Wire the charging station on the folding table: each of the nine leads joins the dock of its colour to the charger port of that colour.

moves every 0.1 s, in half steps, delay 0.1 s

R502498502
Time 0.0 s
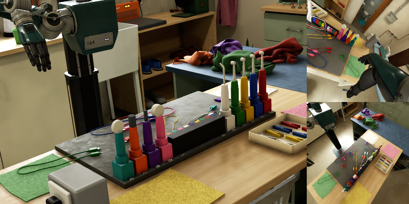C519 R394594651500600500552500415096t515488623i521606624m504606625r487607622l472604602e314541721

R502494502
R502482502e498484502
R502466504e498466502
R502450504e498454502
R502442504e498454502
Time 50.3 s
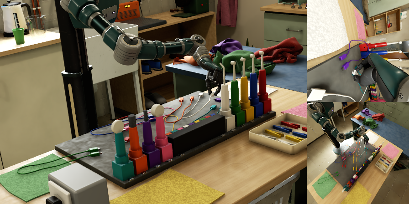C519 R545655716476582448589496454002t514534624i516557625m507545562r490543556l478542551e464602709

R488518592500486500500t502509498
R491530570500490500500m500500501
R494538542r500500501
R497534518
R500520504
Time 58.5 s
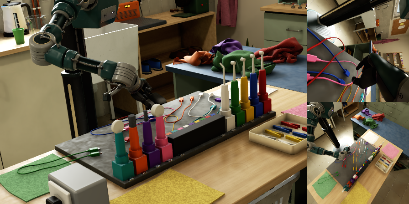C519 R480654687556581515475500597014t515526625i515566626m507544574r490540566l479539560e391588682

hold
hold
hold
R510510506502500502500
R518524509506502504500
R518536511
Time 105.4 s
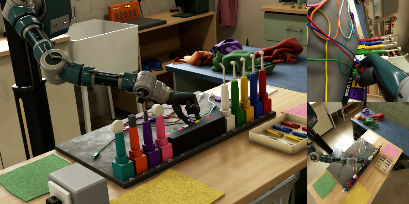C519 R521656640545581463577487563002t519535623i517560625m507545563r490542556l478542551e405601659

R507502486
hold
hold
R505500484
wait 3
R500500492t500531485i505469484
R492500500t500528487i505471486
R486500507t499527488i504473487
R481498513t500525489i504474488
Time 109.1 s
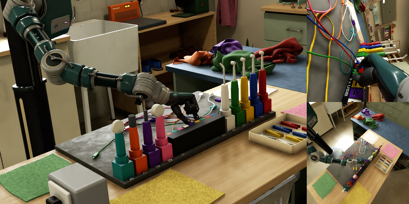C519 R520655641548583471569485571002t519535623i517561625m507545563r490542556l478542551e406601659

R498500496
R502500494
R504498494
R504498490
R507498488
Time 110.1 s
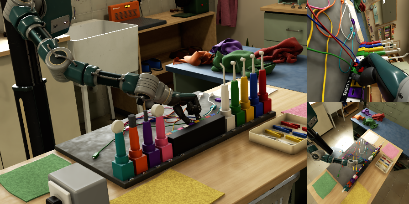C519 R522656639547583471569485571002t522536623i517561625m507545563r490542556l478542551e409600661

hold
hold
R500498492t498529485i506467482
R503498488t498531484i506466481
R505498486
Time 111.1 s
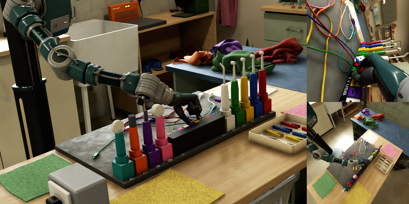C519 R522656639547584472568485571001t523537623i516561625m507545563r490542556l478542551e412599662

R505500484
Rt497531484i507465481
hold
R505502486
R505500486
R507500488
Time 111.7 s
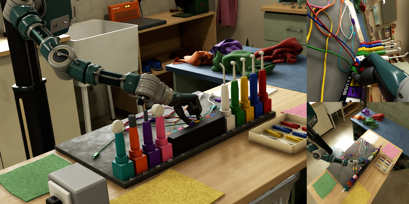C519 R522656638547584472568485571000t524538623i516561625m507545563r490542556l478542551e412599663

R505500486
R503498484
hold
hold
R505500486
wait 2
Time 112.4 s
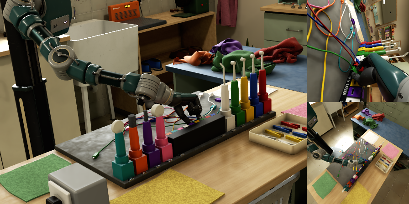C519 R522656638547584472568485571000t524538623i516561625m507545563r490542556l478542551e412599662

R498498492t496530485i506466482
R490498502t496527487i506469485e477502481
R484498507t495525488i505471486
R479498515t496523490i505472487
R481498515t498522491i505472488
Rt498522491i505473489
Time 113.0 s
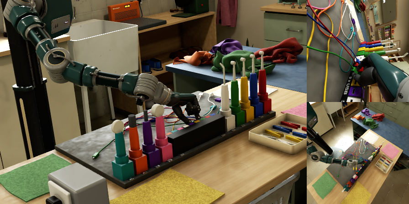C519 R520656639547583471569485570001t522537623i515562625m507545563r490542556l478542551e406600659

Ri505474489
Ri504475489
Rt499522490
Ri505476490
hold
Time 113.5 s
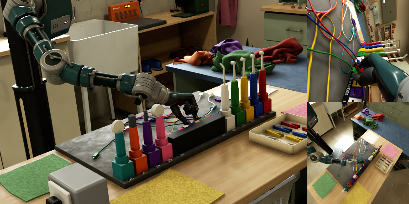C519 R519656640547583471569485570002t521536623i518562626m507545563r490542556l478542551e405600658

hold
hold
R489498516
R475498527
R453498532
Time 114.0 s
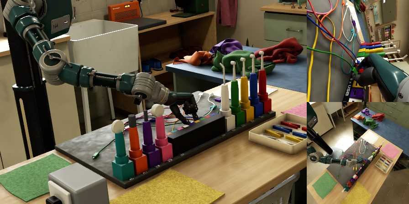C519 R518656642547583471569485570001t522537623i515562625m507545563r490542556l478542551e404600658

R437496527498500502500
R425498517496500504500
R422498503496500504500
R422498491496500506500t499521491i504477490
R423500485494500506500e435478469
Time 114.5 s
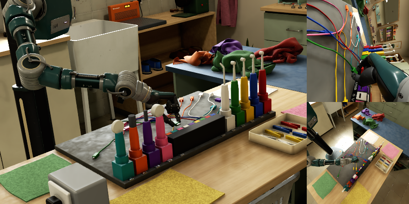C519 R501656645546583468570489571001t522537623i515562625m507545563r490542556l478542551e387600649

R423502483494500506500
R421506484496500506500
R428516493496500506500
R438526501
R460534510498498502500
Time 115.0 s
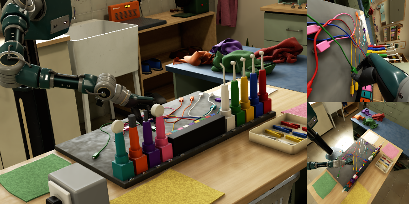C519 R483658641542584464570495571001t522537623i515561625m507545563r490542556l478542551e370595643

R477530513
R491520512
hold
R498504504500500502500t500521491
R500504504
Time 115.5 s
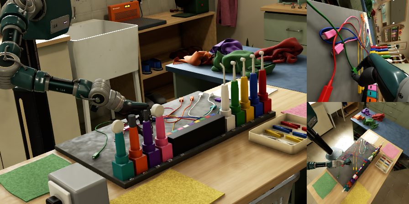C519 R478662642542583464570496571001t521537623i515562625m507545563r490542556l478542551e366596643

hold
hold
Rt501511496i502488496
Rt501500500i500499500
Rt500499500i500501500
Rt500498500i500501500
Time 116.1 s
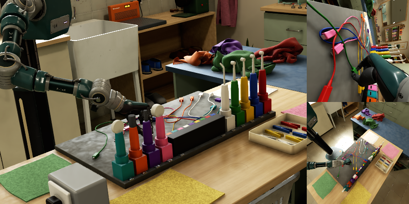C519 R478663642541584464570496571002t521536623i515563625m507545563r490542556l478542551e366596643

Rt500497500i500501499
Rt501497500i500501499
Rt501495501i500502500
Rt501495501i500502500
Rt502494501i500501500
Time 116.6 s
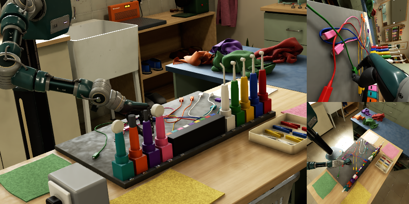C519 R479663643541584464570496571005t520535622i515566625m507545563r490542556l478542551e367596643

Rt502494501i500499500
Rt502493501
hold
R496494502
R496478500t503493502
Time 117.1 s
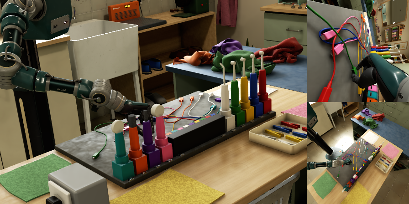C519 R479663643541584464570496571007t520533622i515566625m507545563r490542556l478542551e367596643

R498460500
R502450502t499499501m500499502r500499502l500499501
R500460504t495501500m500499506r500499504l500499503
Rt494501500m500498507l500499503
Rt495500500m500500508r500499506l501499505
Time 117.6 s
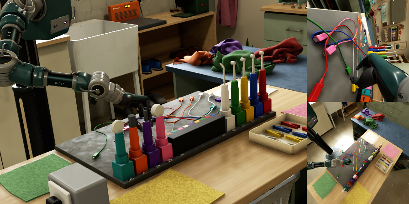C519 R478655642541584464570496571013t521527624i515566625m507543565r490541558l478541552e365592641

Rl500499503
Rt498500500m499501504r500499505l500500503
R498498504500502500500t499500500r500500502l500500502
R498500508498508500500r500500502
R497504514498516498500l500500501
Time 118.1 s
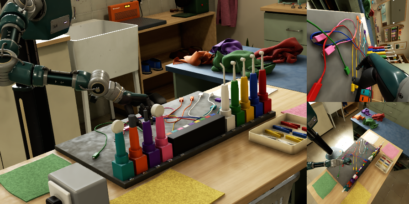C519 R478654642541584464570496571013t516527624i515566625m506543573r490540565l478540558e365592641

R497508520496524498500l500500501
R497512520496530498500
R497522518496530498500
R497536514498526496500l501499501
R498540510498514498500
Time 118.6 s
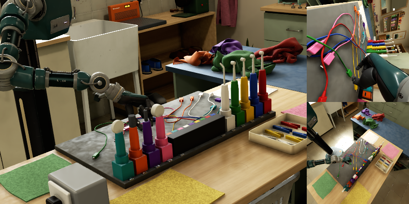C519 R478657645534583455583497556013t515527624i515566625m506543574r490540566l478540559e363599645

R500534506498506500500
R500518502
hold
hold
hold
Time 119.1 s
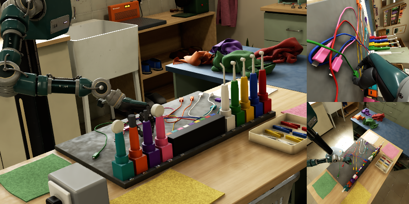C519 R478664646531582452586497550013t514527624i515566625m506543574r490540566l479539560e364605649

R496500502500498500500t502499501
R494496502t502501501i500497500
Rt501504500i500495500
Rt501504500
Rt500505500i500495500
Ri501495500
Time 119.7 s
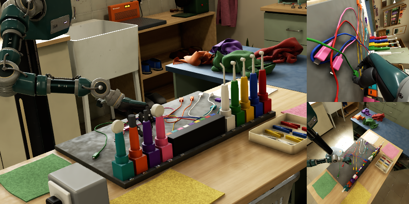C519 R477663646531582452586497551008t515530624i515563625m506543574r490540566l479539560e363604648

Rt501500500i500498500
Rt502510497i502489496m500500499r500500499l500500499
Rt503522492i504479491m500500497r500500497l500500497
Rt503529488i505473487l501500497
Rt503529488m500500497r500500497
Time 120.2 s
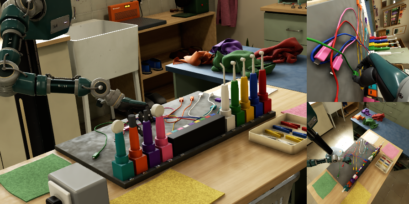C519 R477663646532582452586497551003t515533624i518559625m506544572r490540564l479539558e363604648

Ri503473487m500500497r500500497l501501497
Rm500500497r500500497
Rt505529488m500500497r500500497l500500498
Rm500500497r500500497l500500498
R500486504
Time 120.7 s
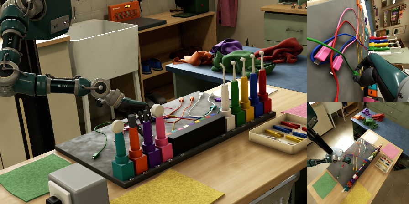C519 R477663646532582452586497551003t514533624i517559625m506544568r491540560l479539554e363604648

R500464504m500500497r500501498l500501498
R512442503500498498500
R534430503500494498500
R564438507500492498500t505528488m500501498r499501498l500501499
R592460510500490498500
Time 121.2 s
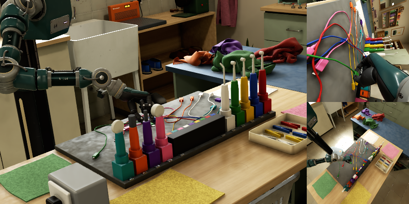C519 R481652646534582453585496553003t514533624i517559625m506544564r491541558l479540552e364601646

R606482513502488498500
R612492511502486496500r500502499
R604502509502486496500
R592514504500488496500
R568524497500492498500
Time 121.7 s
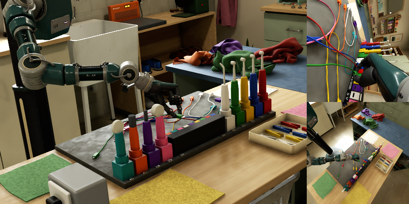C519 R508649648540582458578493562003t515534624i517559625m506545563r490543556l478541551e388600649

R542532490t506528487l500501500
R519528489
hold
R498502502
hold
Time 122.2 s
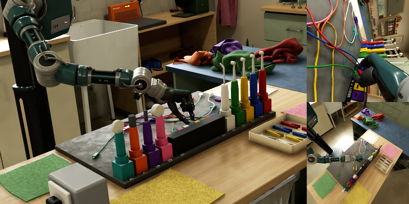C519 R516655646541582460577492564003t516534624i517559625m506545563r490543556l478542551e399600655

hold
hold
R506500494498496498500
R513500487498492498500
R513498487t504529488i505472486
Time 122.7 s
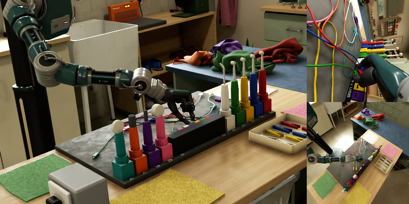C519 R517656645543581460576492565003t517534624i517559625m506545563r490543556l478542551e399601655

hold
hold
hold
hold
R500500500
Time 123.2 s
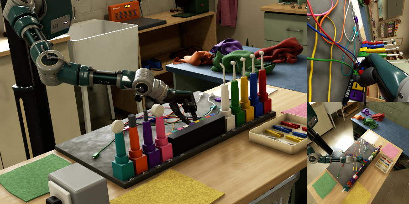C519 R518655644544581460575492566003t517534624i516559625m506545563r490543556l478542551e401600656

R500500496
R502498496
R502498496t502529487i506472486
R500496496
hold
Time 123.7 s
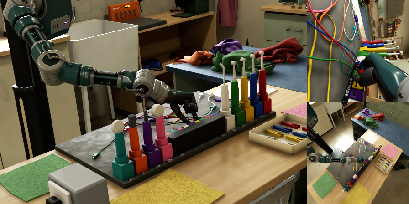C519 R519656642544581460575492566003t517534624i516559625m506545563r490543556l478542551e402600656

R500496502
R504498504
R502500502
R498500500
R498500496t500529487
